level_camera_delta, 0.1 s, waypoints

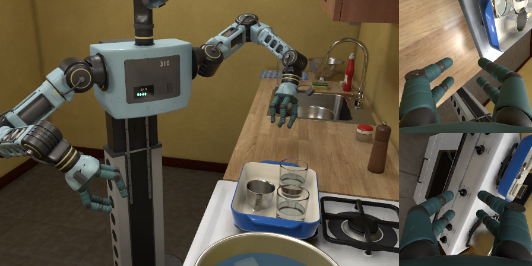R -206 499 826, 66 74 12, 71 -67 22, 36, tips 19 -26 131, 19 27 131, -19 27 131, -19 -27 131. L 286 446 1240, -23 85 -47, -58 -50 -64, 39, tips 19 27 131, 19 -28 131, -19 -28 131, -19 28 131. Camera 622, 0 37 93, 100 -1 0

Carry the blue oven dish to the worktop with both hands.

R611512458510514464502t500498500i500501500m500501500r500499500 L495528469474482517499t500500500i500501501m500501501r500499501
